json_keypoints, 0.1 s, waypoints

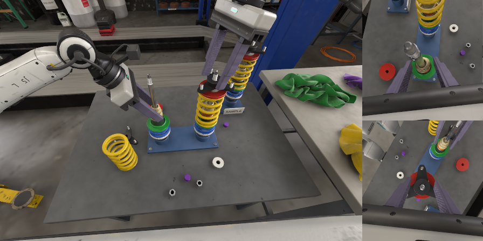R 479 -115 1039, -11 24 -96, 92 40 0, 60. L 476 60 919, 13 -47 -88, -97 -26 0, 56. Base. Head -3 52. Camera 145 -5 1284, 61 -4 -79, -6 -100 0
{"right": {"points": [491.9, -144.2, 1155.1, 442.3, -131.1, 1039.4, 516.1, -99.2, 1039.3]}, "left": {"points": [460.5, 116.0, 1024.1, 438.8, 50.1, 919.1, 512.3, 70.0, 919.0]}, "base": [0.0, 0.0, 0.000], "head": [-0.061, 0.909]}

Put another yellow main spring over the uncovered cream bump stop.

{"right": {"points": [455.2, -87.5, 1131.7, 406.0, -56.5, 1019.3, 483.9, -36.3, 1019.6]}, "left": {"points": [455.2, 183.7, 1042.4, 434.1, 117.6, 937.4, 507.6, 137.5, 937.7]}, "head": [-0.067, 0.906]}
